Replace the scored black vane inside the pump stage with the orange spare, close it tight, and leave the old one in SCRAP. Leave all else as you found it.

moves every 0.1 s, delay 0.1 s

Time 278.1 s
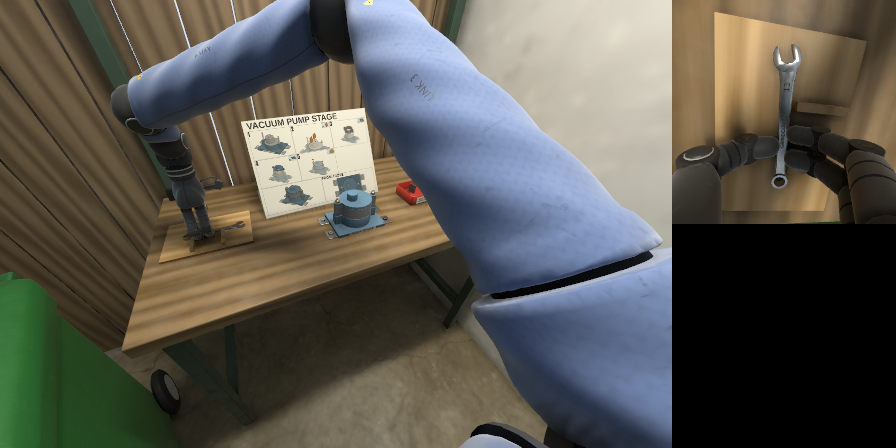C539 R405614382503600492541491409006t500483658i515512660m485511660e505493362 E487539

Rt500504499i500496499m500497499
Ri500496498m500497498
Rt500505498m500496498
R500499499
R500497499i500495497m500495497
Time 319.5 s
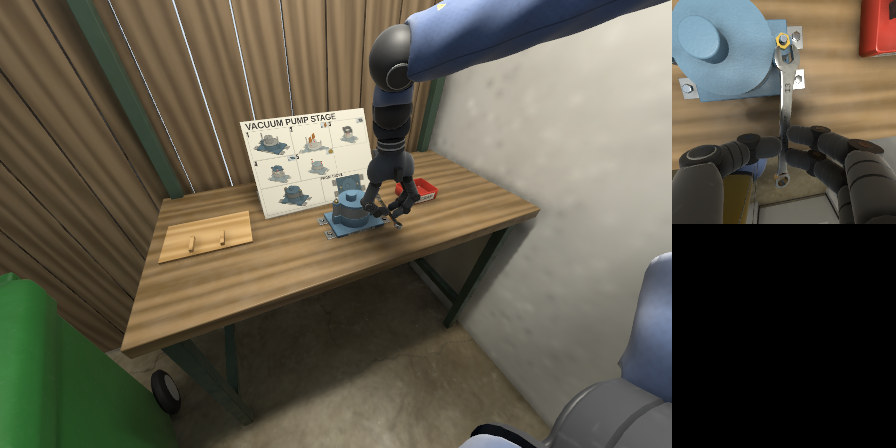C539 R537593379514599502596486524004t500486658i515512662m485512662e620470338 E487539

R500498499
hold
R501498499
R505495498
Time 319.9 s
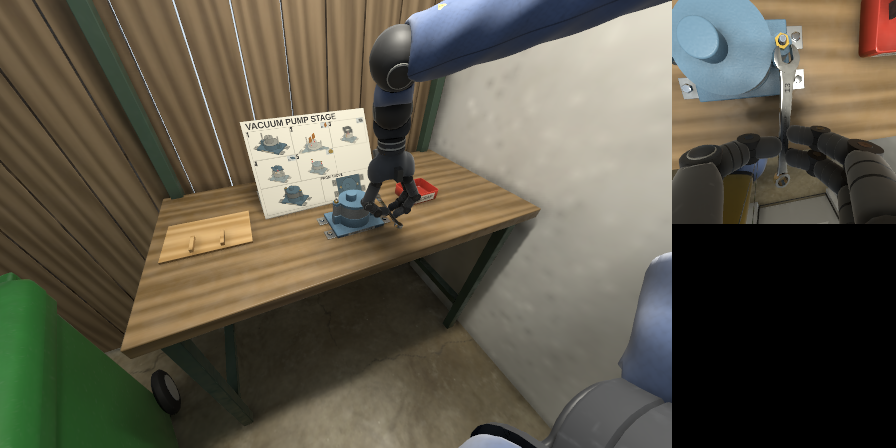C539 R537593379514599502596486524004t500486658i515512662m485512662e620470337 E487539

R512493500501500499500
R520495507
R525498514501499499500
R527499518501498498500e513506495
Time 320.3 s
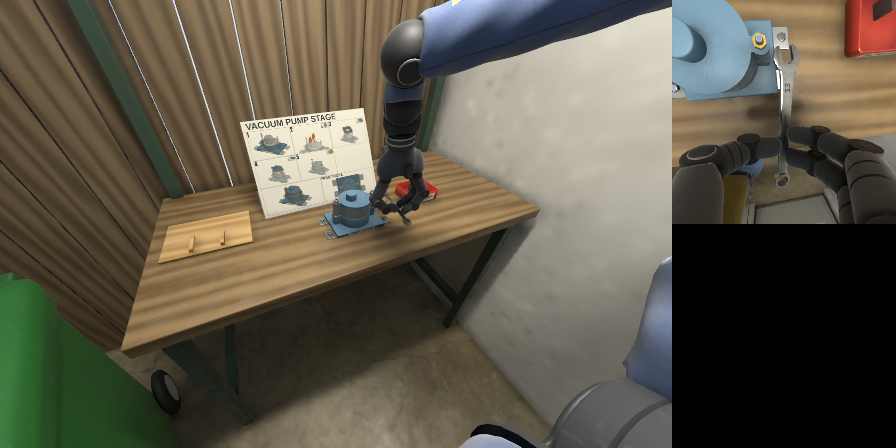C539 R545592383514599503596485525004t500486658i515512662m485512662e626472335 E487539

R527500518e511504495
R524505516501499498500
R522512514502499498500
R514522509t500507498i500488492m500491495
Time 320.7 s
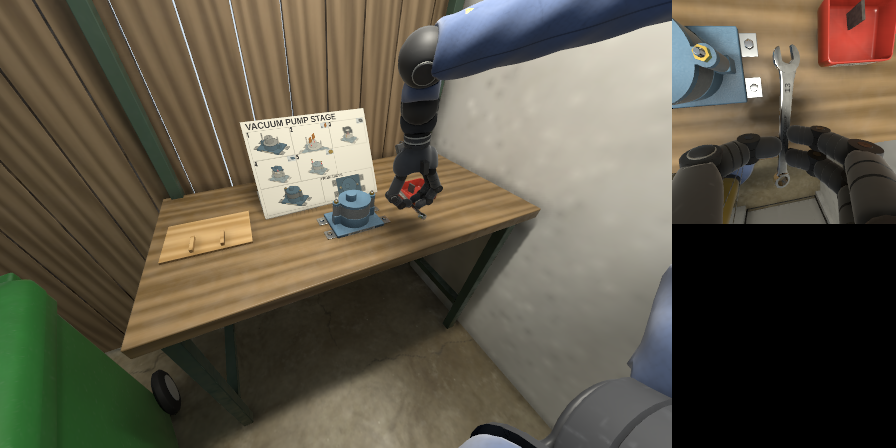C539 R557595390517599504595483527004t500486658i515512662m485512662e631475333 E487539

R506529503
R501530500e500515512
R499526499e499512510
R499519498
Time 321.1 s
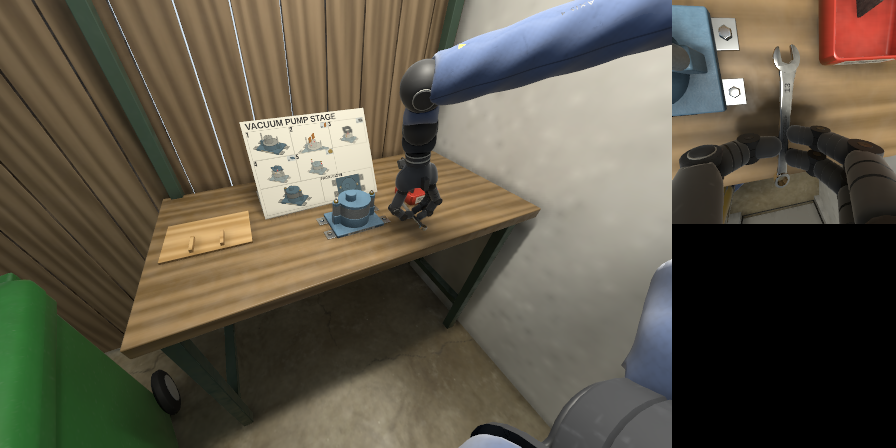C539 R559608392517598505595482527004t500486658i515512662m485512662e631480338 E487539

R500512498
R500508499
R499506499
R498505499
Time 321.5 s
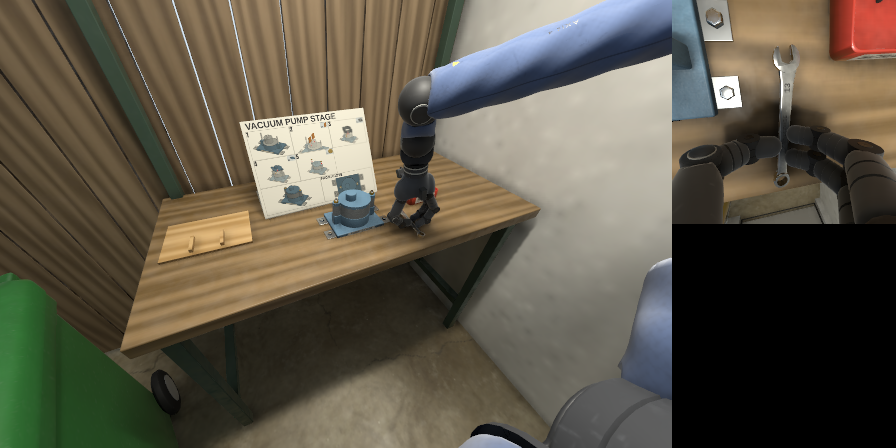C539 R559613392517598505595482527004t500486658i515512662m485512662e631483340 E487539

R499504499
R499502499
hold
hold
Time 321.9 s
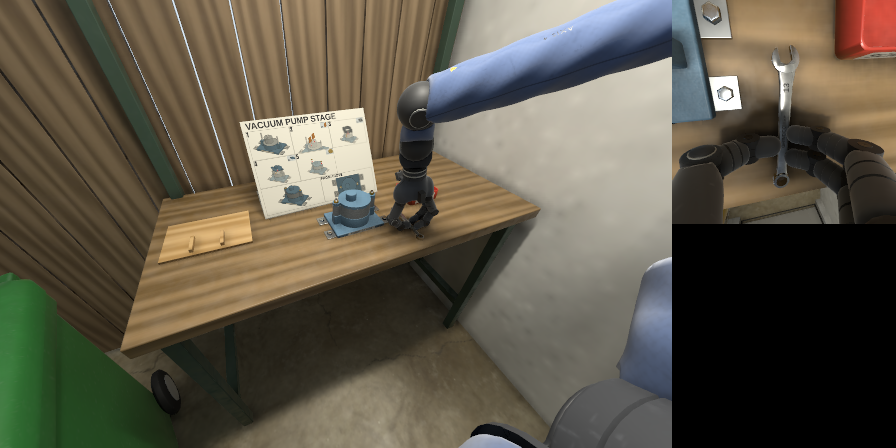C539 R559615392517598505595482527005t500485660i515512662m485512662e631484341 E487539

Rt500508496i500489493m500492496
Rt500504498i500495496m500496498
Rt500499500i500501500m500501500
Rt500498500i500502500m500502500
Rt500497500i500503500m500503500
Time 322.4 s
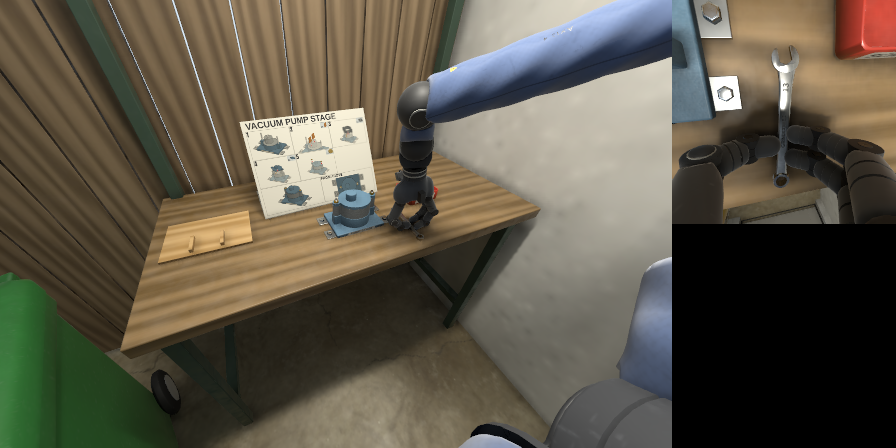C539 R559615392517598505595482527006t500484660i515512661m485512662e631484341 E487539

Rt500495500i500505500m500505500
Rt500491500i500509499m500509499
Rt500491500i500507499m500507499
Rt500493500
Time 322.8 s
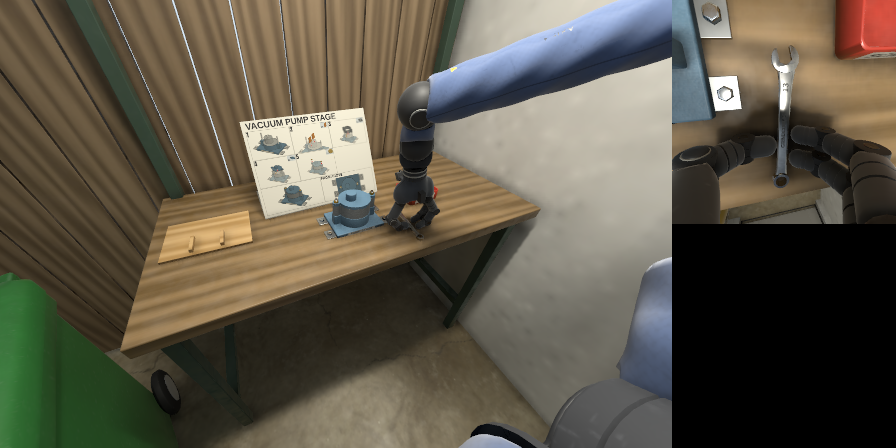C539 R559615392517598505595482527021t500477659i515520661m485520661e631484341 E487539

Rt500495500m500501499
Rt500497500
Rt500499500
Ri500499500
Rt500501501
hold
Rt500502501
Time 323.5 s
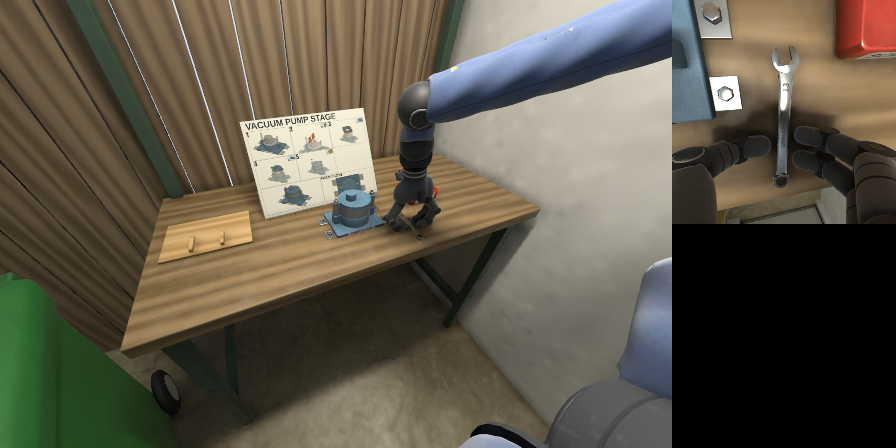C539 R559615392517598505595482527025t500474658i515521660m485521660e631484341 E487539

R501499498499499503500e514511497
R502499497498497507500e533527492
R503499497498498507500t500502500
R501500498499499504500t500503500
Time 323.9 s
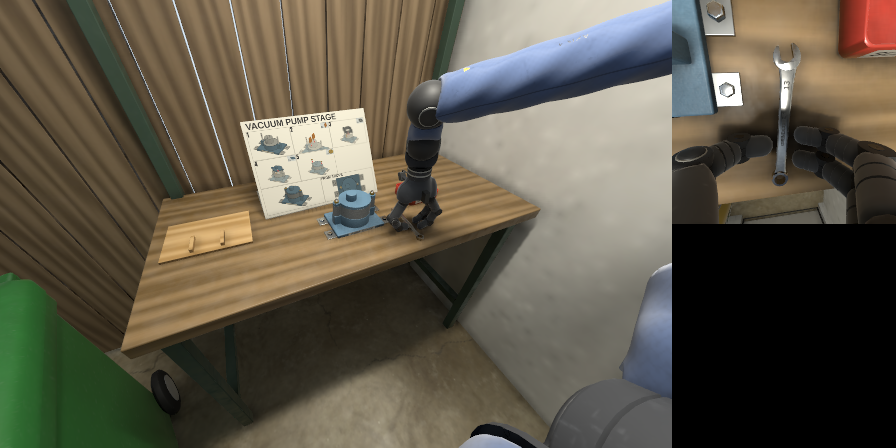C539 R559615391510599503595489529023t500475659i515521660m485521660e638489339 E487539

R498500499
hold
R499500499
R500501499
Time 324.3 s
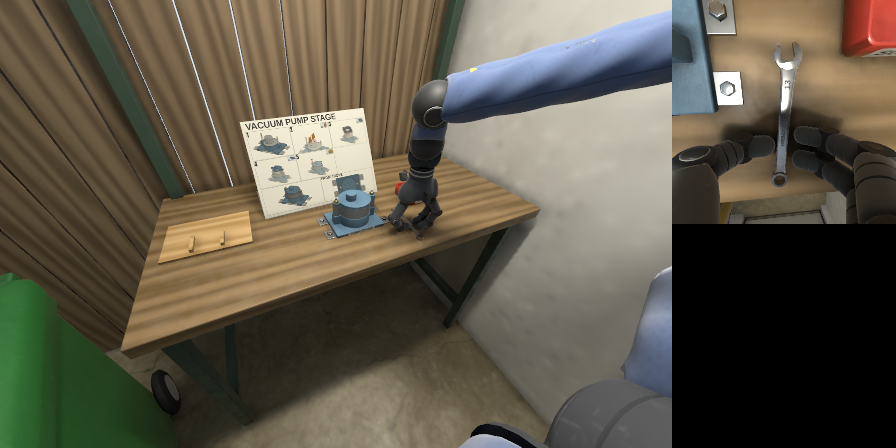C539 R559616391508600503595491530020t500478659i515521660m485521660e641492338 E487539

R500498499
R500498499t500499500
hold
hold
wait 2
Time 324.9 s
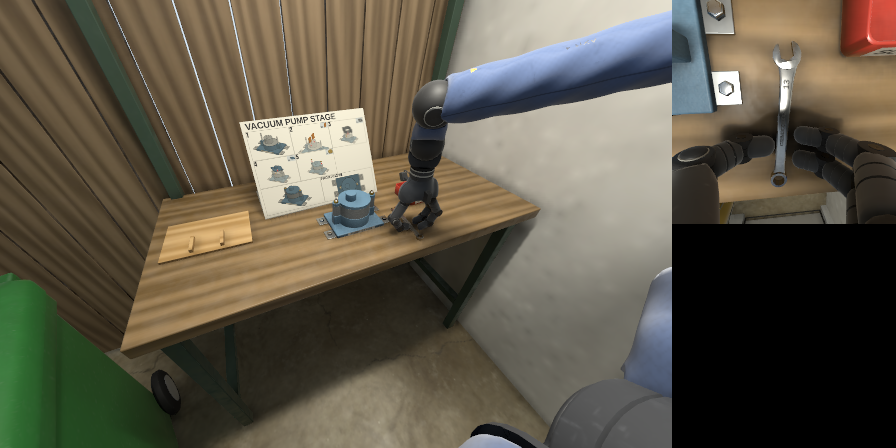C539 R559616391508600503595491530021t500477659i515521660m485521660e641492338 E487539

Rt500503500i500496500m500497500
Rt500505500i500495500m500495500
Rt500505500i500494500m500495500
Rt500504500i500494500m500495500
Rt500503500i500494500m500495500
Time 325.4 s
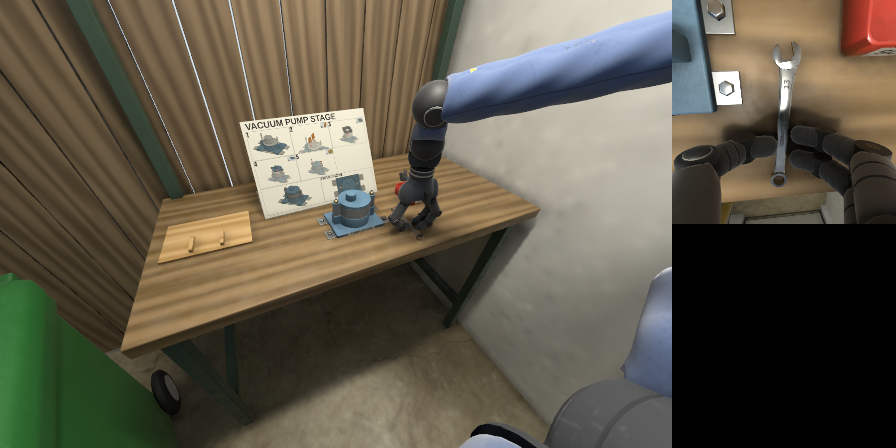C539 R559616391508600503595491530011t500482659i515515661m485516660e641492338 E487539

Rt500503500i500494500m500495500
Rt500498500i500498500m500495500
Ri500499499m500495500
Rt500502499i500497498m500499499
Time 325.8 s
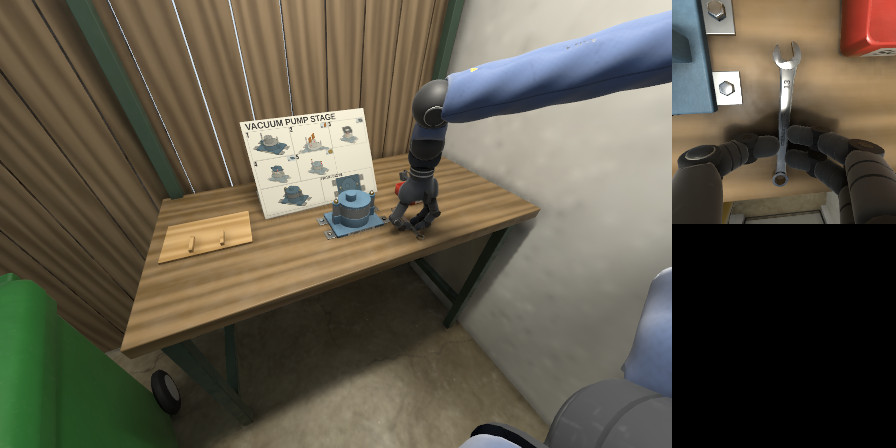C539 R559615391508600503595491530006t500483659i515512661m485511660e641492338 E487539

Rt500505498i500496498m500499499
hold
R500500499
Rm500498498
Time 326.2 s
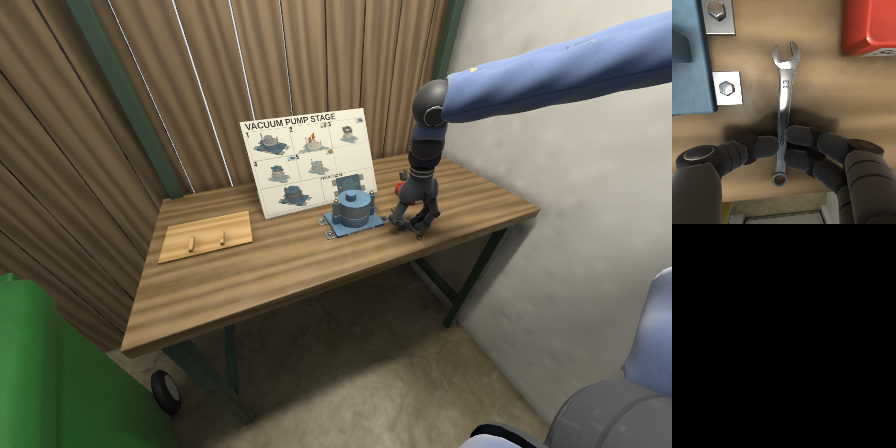C539 R559615391508600503595491530006t500483659i515511661m485511660e641492338 E487539

Rt500505498i500495498m500497498
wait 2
R499498499t500506497i500494497m500496498
R499496499
R498493499
R498490499t500507496i500493496m500495497
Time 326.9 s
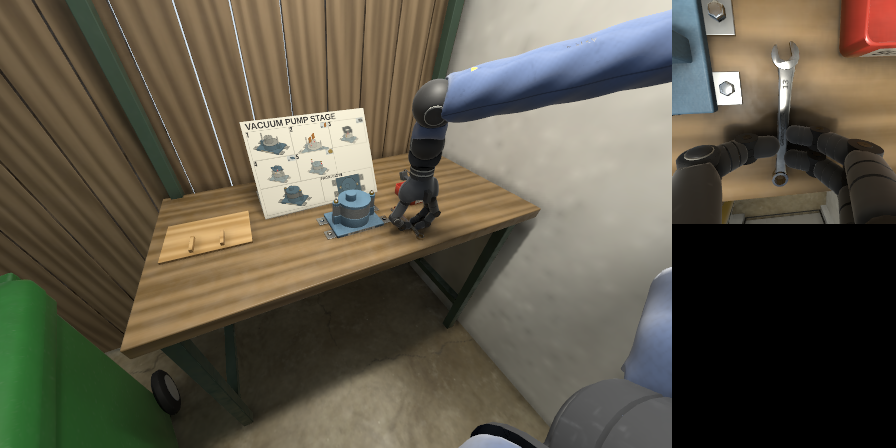C539 R559614391508600503595491530005t500483659i515511661m485511660e640491338 E487539

R499486499
R500483499t500508496i500492496m500494497
R500482499
R499484499t500509495i500491495m500493496
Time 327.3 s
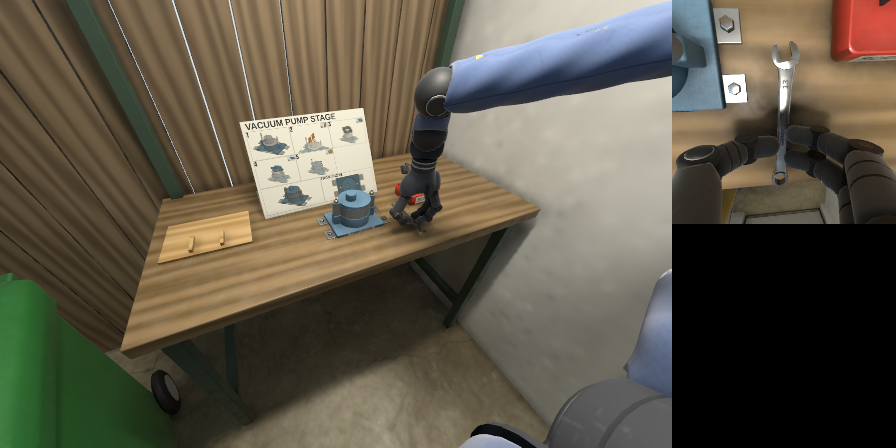C539 R559608391508600503595491530005t500484659i515511661m485511660e641489336 E487539

R499489499
R499495499
Rt500510494i500490493m500492495
hold
